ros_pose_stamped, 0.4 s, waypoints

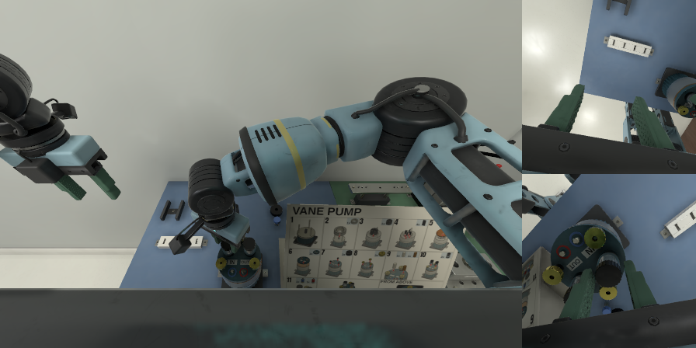R 290 83 181, -1 0 -100, 47 88 0, 38. L 327 331 328, 0 0 -100, 2 -100 0, 60. Base. Head 0 46. Camera 94 0 622, 70 0 -72, 0 -100 0
right_pose: {position: {x: 0.2900, y: 0.0825, z: 0.1810}, orientation: {x: -0.242, y: -0.970, z: 0.000, w: 0.004}}
right_gripper: {position: 0.0375}
left_pose: {position: {x: 0.3274, y: 0.3309, z: 0.3284}, orientation: {x: 1.000, y: 0.009, z: 0.001, w: 0.001}}
left_gripper: {position: 0.0601}
base: {forward: 0.0000, left: 0.0000, turn_left: 0.000}
head: {pan: 0.000, tilt: 0.800}

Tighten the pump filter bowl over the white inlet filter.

right_pose: {position: {x: 0.2898, y: 0.0826, z: 0.1810}, orientation: {x: -0.241, y: -0.971, z: 0.000, w: 0.003}}
right_gripper: {position: 0.0249}
left_pose: {position: {x: 0.3274, y: 0.3308, z: 0.3285}, orientation: {x: 1.000, y: 0.009, z: 0.001, w: 0.001}}
base: {forward: 0.0001, left: -0.0001, turn_left: 0.000}
